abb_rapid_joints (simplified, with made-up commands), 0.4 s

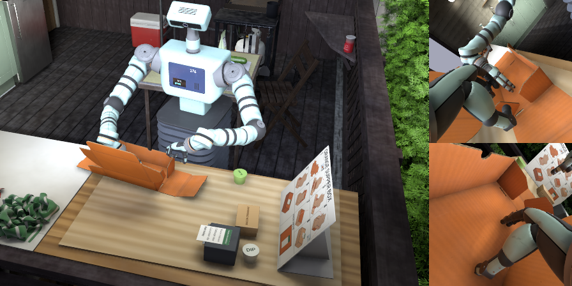R joints 59 18 -33 57 108 -99 -38, 536 -37 21, 1 1 -100, -17 99 1, 81, tips 16 -8 102, 18 89 104, 3 96 103. L joints 53 46 -31 84 131 -93 -27, 507 148 132, 0 -21 -98, 0 98 -21, 23, tips 13 -15 90, 13 -64 91, 5 -36 63. Torso joints 304. Base. Camera 1876 839 1263, -77 -29 -56, -38 92 4
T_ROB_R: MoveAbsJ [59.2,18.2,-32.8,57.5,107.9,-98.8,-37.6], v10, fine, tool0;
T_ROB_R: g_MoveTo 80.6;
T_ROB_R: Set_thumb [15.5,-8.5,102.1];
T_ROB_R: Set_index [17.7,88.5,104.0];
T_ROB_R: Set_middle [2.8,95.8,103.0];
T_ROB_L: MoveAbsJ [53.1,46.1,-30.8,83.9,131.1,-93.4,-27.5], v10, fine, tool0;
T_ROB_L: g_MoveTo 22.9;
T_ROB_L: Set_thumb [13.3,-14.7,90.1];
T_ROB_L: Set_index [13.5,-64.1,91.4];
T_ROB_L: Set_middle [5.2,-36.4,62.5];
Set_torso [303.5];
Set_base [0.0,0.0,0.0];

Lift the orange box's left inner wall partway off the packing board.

T_ROB_R: MoveAbsJ [59.0,17.8,-32.9,55.9,107.5,-98.6,-39.1], v20, fine, tool0;
T_ROB_R: g_MoveTo 71.2;
T_ROB_R: Set_thumb [11.7,-6.3,102.2];
T_ROB_R: Set_index [18.1,82.7,104.9];
T_ROB_R: Set_middle [4.0,74.6,106.6];
T_ROB_L: MoveAbsJ [53.1,55.0,-27.6,78.9,143.5,-102.9,-30.9], v300, fine, tool0;
T_ROB_L: g_MoveTo 23.2;
T_ROB_L: Set_thumb [13.1,-14.5,90.1];
T_ROB_L: Set_index [13.6,-64.5,91.8];
T_ROB_L: Set_middle [4.7,-36.4,62.1];
Set_base [0.0,-0.1,0.0];
